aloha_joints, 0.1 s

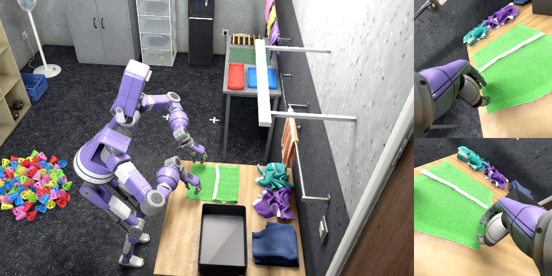R joints 88 41 -89 127 25 -88 93, 438 -80 836, -2 3 -100, 100 -9 -2, 29, tips 15 25 124, 21 69 125, 4 68 125, -13 69 121. L joints 82 53 -82 128 25 -79 83, 445 140 837, -2 -3 -100, -100 -6 2, 29, tips 15 -25 124, 21 -69 126, 4 -68 125, -12 -69 121. Torso joints 418. Base. Camera 608 -1422 2391, -5 75 -66, 100 9 2
[1.428, 0.923, -1.431, 2.240, 0.444, -1.387, 1.448, 0.30, 0.015, -0.025, 0.124, 0.021, -0.069, 0.126, 0.004, -0.068, 0.125, -0.012, -0.069, 0.121, 1.531, 0.718, -1.559, 2.208, 0.443, -1.532, 1.621, 0.30, 0.015, 0.025, 0.124, 0.021, 0.069, 0.125, 0.004, 0.068, 0.125, -0.013, 0.069, 0.121, 0.418, 0.000, 0.000, 0.000]

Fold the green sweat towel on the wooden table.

[1.426, 0.936, -1.485, 2.258, 0.387, -1.345, 1.426, 0.30, 0.015, -0.025, 0.125, 0.021, -0.069, 0.126, 0.004, -0.069, 0.125, -0.012, -0.069, 0.121, 1.520, 0.717, -1.598, 2.226, 0.390, -1.517, 1.586, 0.30, 0.015, 0.025, 0.124, 0.021, 0.069, 0.125, 0.004, 0.069, 0.125, -0.012, 0.068, 0.121, 0.419, 0.000, 0.000, 0.000]
